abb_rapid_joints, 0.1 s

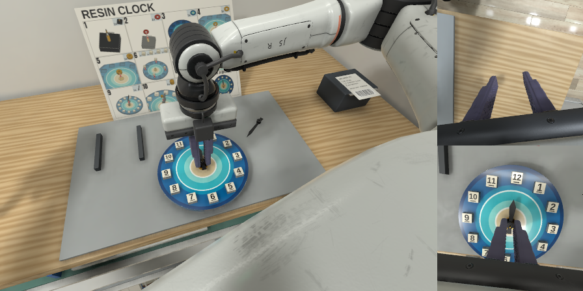R joints 94 44 -97 119 -90 84 91, 388 -153 63, 1 2 -100, -28 -96 -2, 13. L joints 111 51 -110 89 -77 86 -142, 505 316 128, 1 0 -100, -5 100 0, 50. Torso joints 359. Base. Head -32 52. Camera 134 -40 471, 52 -33 -79, -53 -85 0
T_ROB_R: MoveAbsJ [93.8,43.7,-96.6,118.8,-90.0,84.1,91.2], vmax, fine, tool0;
T_ROB_R: g_MoveTo 12.9;
T_ROB_L: MoveAbsJ [110.7,51.5,-110.3,89.1,-77.4,86.2,-141.9], vmax, fine, tool0;
T_ROB_L: g_MoveTo 50.2;
Set_torso [358.6];
Set_base [0.0,0.0,0.0];
Set_head [-31.9,52.0];

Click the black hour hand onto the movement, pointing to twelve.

T_ROB_R: MoveAbsJ [93.8,42.8,-96.8,118.0,-89.7,84.8,91.3], vmax, fine, tool0;
T_ROB_R: g_MoveTo 0.0;
